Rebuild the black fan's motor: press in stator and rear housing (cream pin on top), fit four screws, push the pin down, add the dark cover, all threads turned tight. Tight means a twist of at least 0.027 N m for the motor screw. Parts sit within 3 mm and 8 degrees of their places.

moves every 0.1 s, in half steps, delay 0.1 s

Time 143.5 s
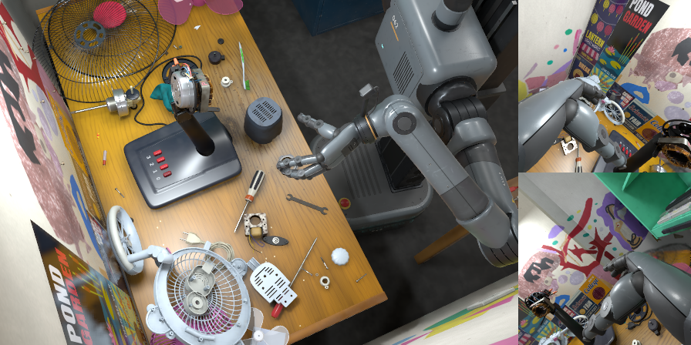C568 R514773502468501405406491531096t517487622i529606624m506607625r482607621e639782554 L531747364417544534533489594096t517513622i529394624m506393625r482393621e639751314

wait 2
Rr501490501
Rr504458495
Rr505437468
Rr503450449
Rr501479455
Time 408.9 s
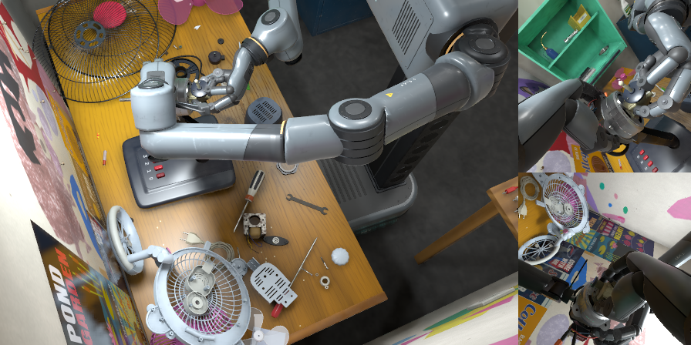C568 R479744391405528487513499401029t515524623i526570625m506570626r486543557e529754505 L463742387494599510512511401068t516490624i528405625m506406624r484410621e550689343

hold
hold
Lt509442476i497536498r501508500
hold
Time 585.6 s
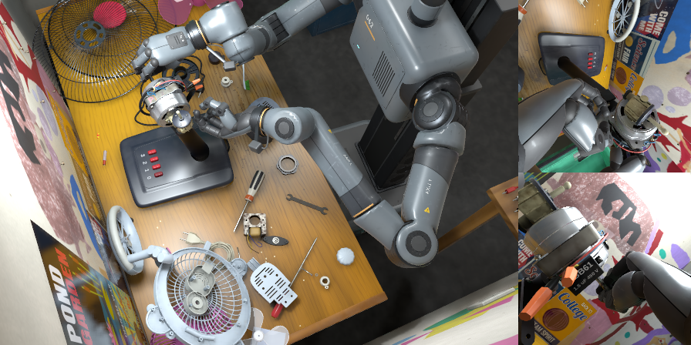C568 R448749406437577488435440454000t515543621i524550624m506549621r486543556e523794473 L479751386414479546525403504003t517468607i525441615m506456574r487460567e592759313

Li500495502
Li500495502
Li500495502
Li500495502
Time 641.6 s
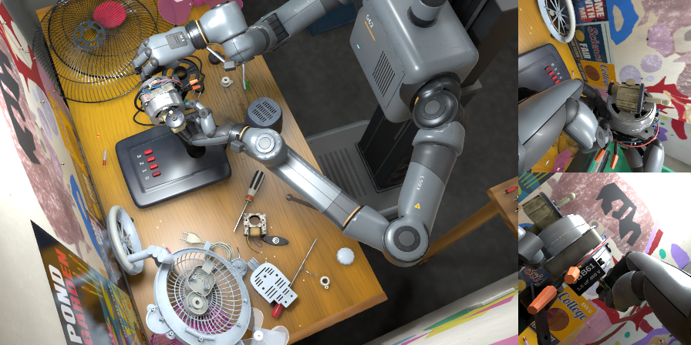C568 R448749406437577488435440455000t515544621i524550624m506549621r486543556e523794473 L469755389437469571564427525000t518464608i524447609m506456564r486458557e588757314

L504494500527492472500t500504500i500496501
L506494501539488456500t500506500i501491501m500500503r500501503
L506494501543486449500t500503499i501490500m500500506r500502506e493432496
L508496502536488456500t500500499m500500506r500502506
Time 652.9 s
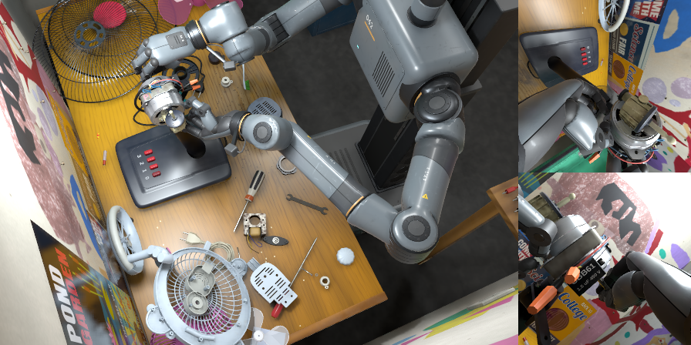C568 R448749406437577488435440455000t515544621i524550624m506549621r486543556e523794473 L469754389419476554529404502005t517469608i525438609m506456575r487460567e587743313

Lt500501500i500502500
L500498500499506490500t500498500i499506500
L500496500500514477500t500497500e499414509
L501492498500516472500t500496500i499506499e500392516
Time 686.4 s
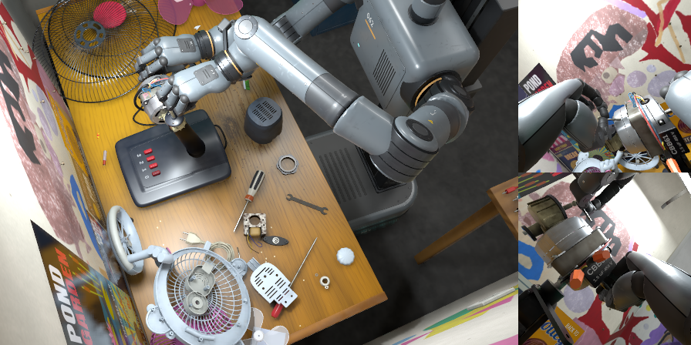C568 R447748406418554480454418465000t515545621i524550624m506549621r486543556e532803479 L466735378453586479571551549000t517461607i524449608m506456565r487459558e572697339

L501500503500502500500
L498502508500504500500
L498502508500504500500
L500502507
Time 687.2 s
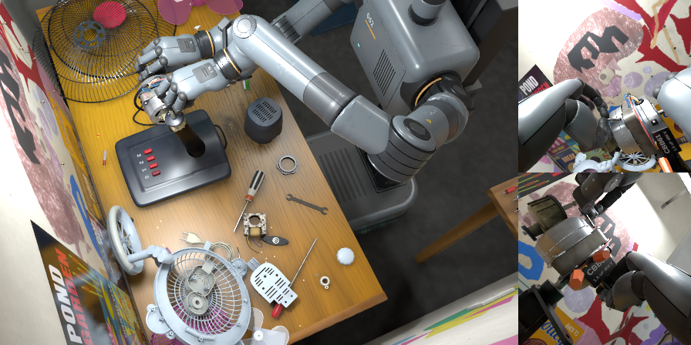C568 R447748406418554480454418465000t515545621i524550624m506549621r486543556e532803479 L466736379453586480572550548000t517461607i524449608m506456565r487459558e571697339

hold
L503498499
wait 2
L503500502
L502500504499500497500
L501502505
L500500507500498500500
L503500507
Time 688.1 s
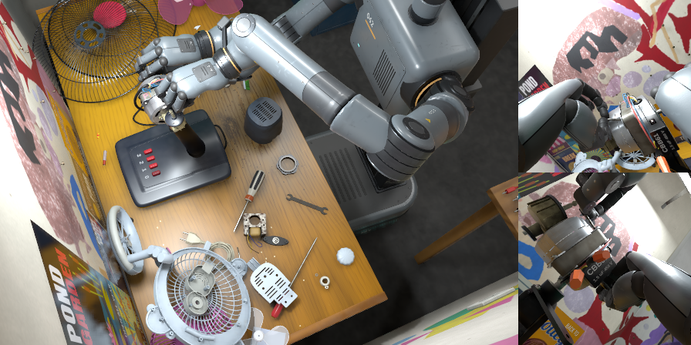C568 R447748406418554480454418465000t515545621i524550624m506549621r486543556e532803479 L466736380454586480573550548000t517461607i524449608m506456565r487459558e570697340

L504500505
L505502503503494502500
L505502503507486504500
L507502504512478507500
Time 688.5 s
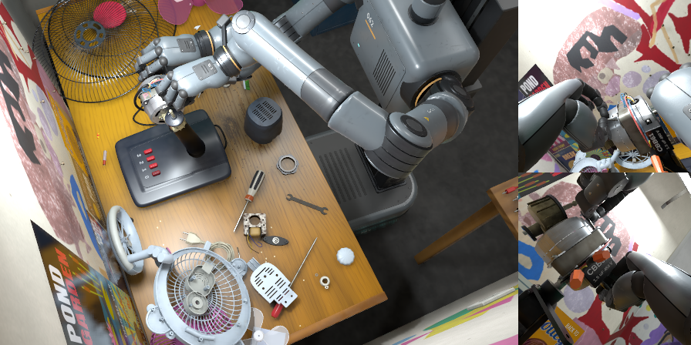C568 R447748406418554480454418465000t515545621i524550624m506549621r486543556e532803479 L466737381454586480570550551000t517461607i524449609m506456565r487459558e569697342

L510502503515472509500
L512504503517470510500
L511504502517468510500
L510504503514472508500
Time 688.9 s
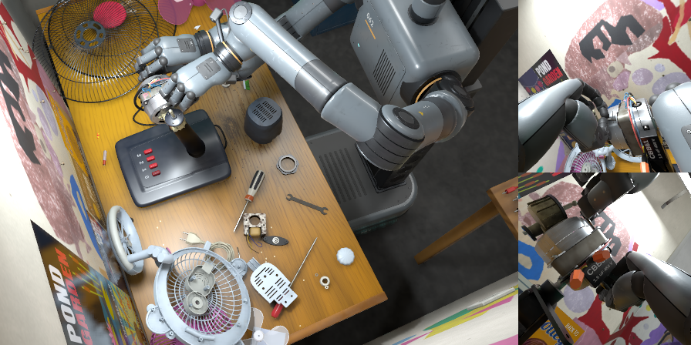C568 R447748406418554480454418465000t515545621i524550624m506549621r486543556e532803479 L468738382452585480554547570000t517461607i524449609m506456565r487459558e566697346

L507502504510480506500
L505500503505488503500
hold
hold
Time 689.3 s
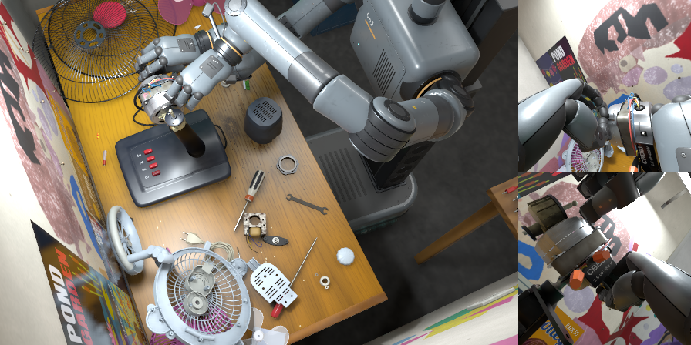C568 R447748406418554480454418465000t515545621i524550624m506549621r486543556e532803479 L468738383452585479543544579000t517461607i524449609m506456565r487459558e563697348

hold
L501500503t501498500r500499500
L499500506t501499500m500500501r500499501
L498498508i500502499m500500502r500500502
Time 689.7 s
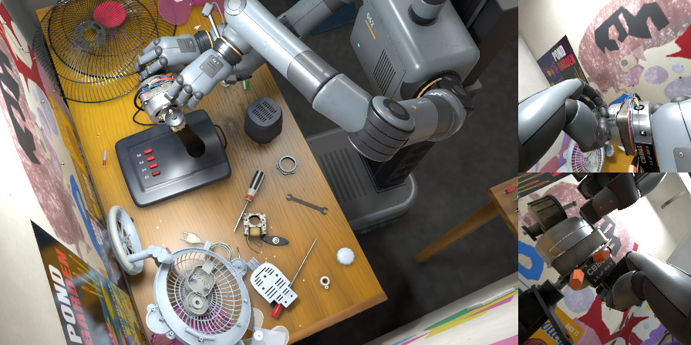C568 R447748406418554480454418465000t515545621i524550624m506549621r486543556e532803479 L468739383452585479543544579000t517461607i524449609m506456565r487458558e563697349

L499498509m500500503r500501503
L500498507t501500500m500500503
Li500501499m500500503r500501502
L502498501t499500500r500500502
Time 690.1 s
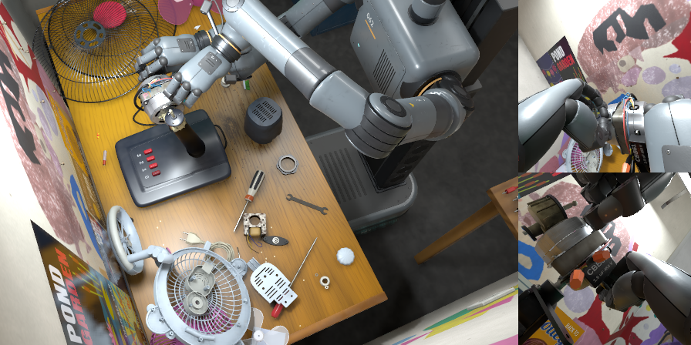C568 R447748406418554480454418465000t515545621i524550624m506549621r486543556e532803479 L467738385452585479543544579000t518462607i524449609m506456569r487459561e562697350

Lm500500502r500500502
hold
Lt501500500m500500502r500500501
Lt501500500m500500501
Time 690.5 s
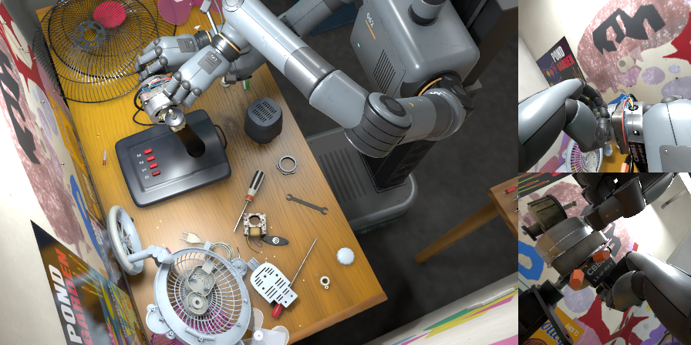C568 R447748406418554480454418465000t515545621i524550624m506549621r486543556e532803479 L467738385452585479543544579000t517462607i524449609m506456571r487459563e562697350

Lt500499500i500501500m500500499
Lt499500500i500499500m500500499r500500499
Lt499502500i500498500
Lt500503500i500497500
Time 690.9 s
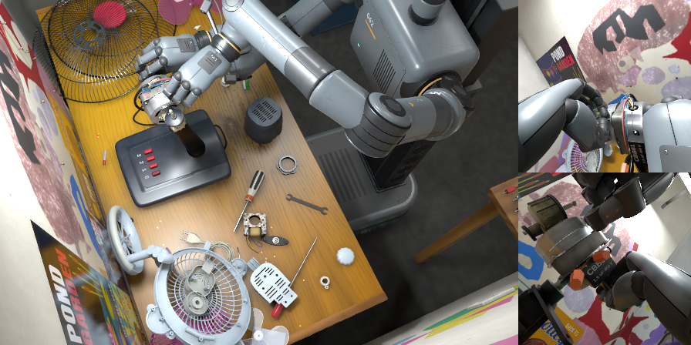C568 R447748406418554480454418465000t515545621i524550624m506549621r486543556e532803479 L467738385452585479543544579000t517462607i524448609m506456571r487459563e562697350

Lt501506500i501493500m500500501r500500501
Li501492500m500500502r500500503
Lt500503500m500500503
hold
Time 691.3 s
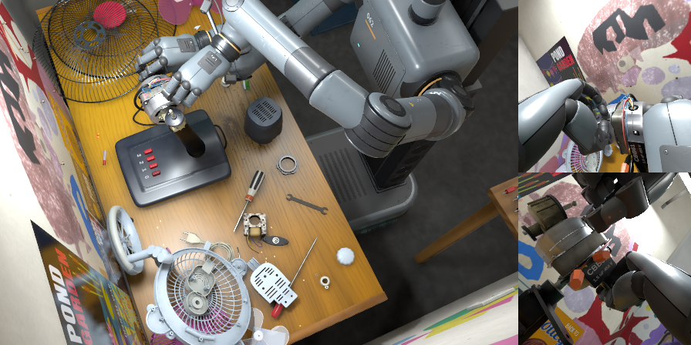C568 R447748406418554480454418465000t515545621i524550624m506549621r486543556e532803479 L467738385452585479543544579003t517468607i525441609m506456573r487459565e562697350

Lr500500501
Lm500500501
L504496500
L504494500
L506492501
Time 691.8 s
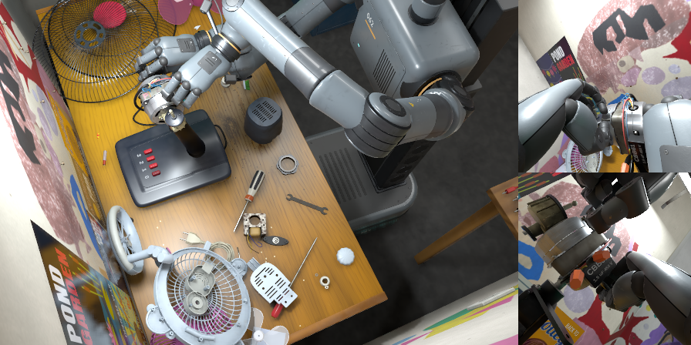C568 R447748406418554480454418465000t515545621i524550624m506549621r486543556e532803479 L468738385452585479543544579004t517468607i525439609m506456575r487459566e562697350

L508490502
L510488503
L508488502
L506492501
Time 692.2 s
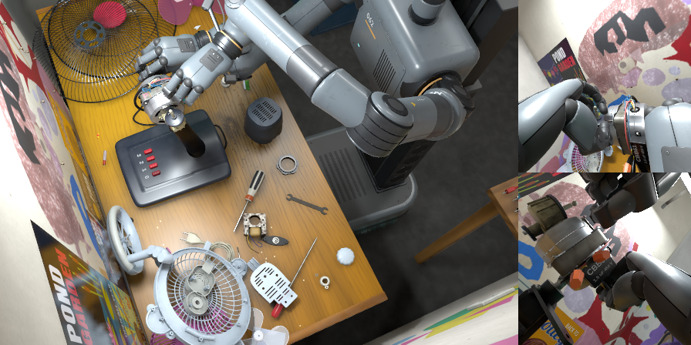C568 R447748406418554480454418465000t515545621i524550624m506549621r486543556e532803479 L469736386452585479543544579004t517468607i525439609m506456575r487459566e563696350

hold
hold
hold
L511498493501500503500t500495500i499505500
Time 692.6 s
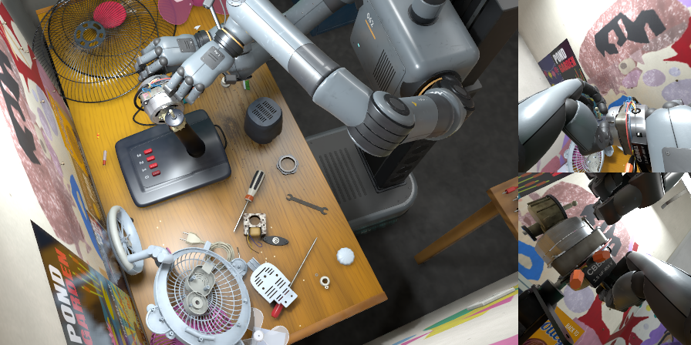C568 R447748406418554480454418465000t515545621i524550624m506549621r486543556e532803479 L469735386452585479543544579004t517468607i525439609m506456575r487459566e563696350

L520496486499502506500
L523498481498502508500i499505500
L519504481496502507500t500497500i499505500
L510506487498500503500t500497500i499505500
